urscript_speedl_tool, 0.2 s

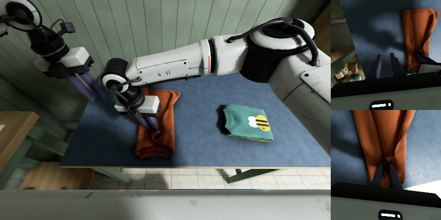R -50 444 236, 23 97 0, 95 -22 -22, 20. L -247 347 307, 18 98 0, 98 -18 -1, 31. Base. Head 0 54. Camera 479, 0 81 58, 100 0 0

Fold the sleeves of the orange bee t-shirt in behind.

speedl(in_tool([-0.009, -0.006, -0.003, 0.09, -0.05, 0.00]), a=5) # right
rq_move(216) # right
speedl(in_tool([0.000, 0.000, 0.000, 0.00, 0.00, 0.00]), a=5) # left
rq_move(194) # left
set_base([0.000, 0.000, 0.00])
set_head([0.00, 0.00])
